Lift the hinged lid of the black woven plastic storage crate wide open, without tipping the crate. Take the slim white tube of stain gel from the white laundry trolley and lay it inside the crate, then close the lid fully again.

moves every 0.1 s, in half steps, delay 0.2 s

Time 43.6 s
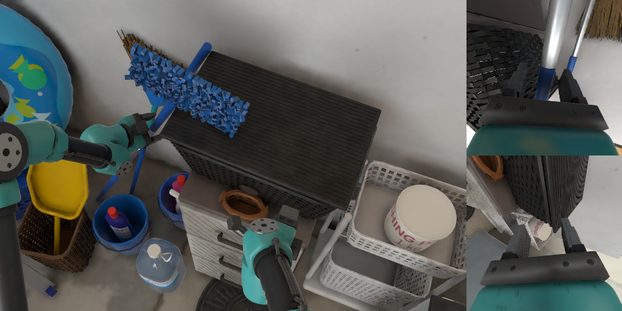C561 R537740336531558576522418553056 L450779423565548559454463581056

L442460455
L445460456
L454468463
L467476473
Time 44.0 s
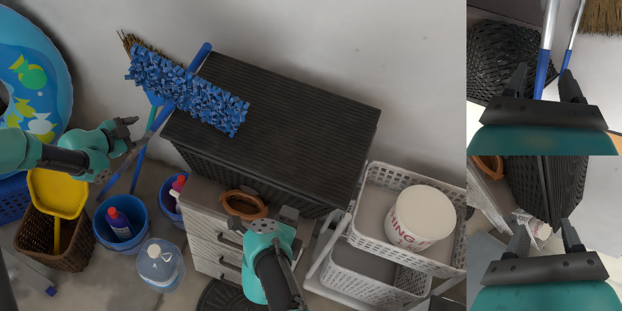C561 R537740336531557576522418553056 L438771414564548559453463581056

L481486484
L491494493
hold
hold
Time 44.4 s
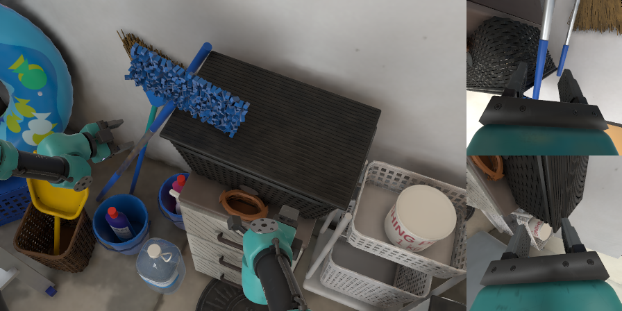C561 R537740336531557576522418553056 L432767409565548559454463581056

hold
hold
hold
hold
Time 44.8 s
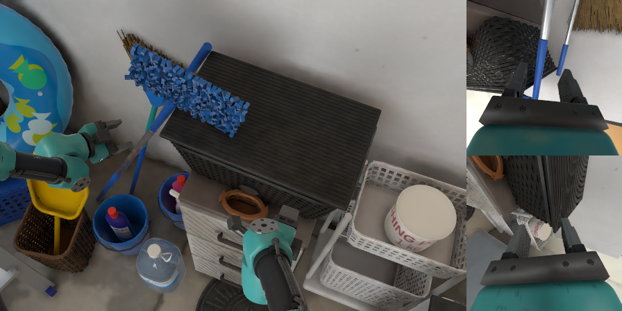C561 R537740336531557576522418553056 L431766409565548559454463581056

hold
hold
hold
hold
